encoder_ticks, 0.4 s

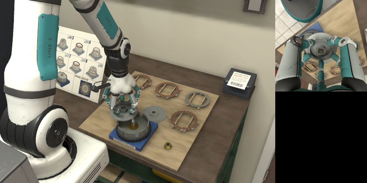R joints -6 19 131 1 30 2, 446 41 143, 0 1 -100, 100 6 0, 65, tips 0 -40 146, 40 -13 146, 24 33 146, -24 33 146, -40 -13 147. Torso joints 786. Base. Camera -191 -444 845, 65 43 -63, 51 -86 -5
1983,2260,3541,2059,2390,2066,65,0,-40,146,40,-13,146,24,33,146,-24,33,146,-40,-13,147,786,0,0,2048

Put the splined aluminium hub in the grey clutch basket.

2049,2263,3550,2049,2380,2043,50,0,-25,141,15,-5,136,10,14,137,-10,13,137,-15,-5,137,786,0,0,2048
